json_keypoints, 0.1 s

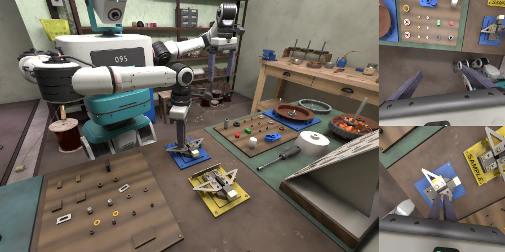R 423 65 43, 0 0 -100, 60 -80 0, 10. L 315 401 219, 0 0 -100, 0 -100 0, 128. Base. Camera 832 -282 444, -62 59 -52, 68 74 2
{"right": {"points": [422.8, 64.6, 162.9, 414.0, 76.9, 42.9, 432.1, 52.9, 42.8]}, "left": {"points": [315.5, 400.6, 338.8, 315.5, 326.6, 218.8, 315.4, 474.6, 218.8]}, "base": [0.0, 0.0, 0.000]}

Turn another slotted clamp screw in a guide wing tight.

{"right": {"points": [421.3, 68.5, 162.9, 418.9, 82.3, 42.9, 424.2, 55.0, 42.9]}, "left": {"points": [315.5, 400.7, 338.7, 315.5, 326.7, 218.7, 315.4, 474.7, 218.7]}, "base": [-0.1, 0.0, 0.000]}
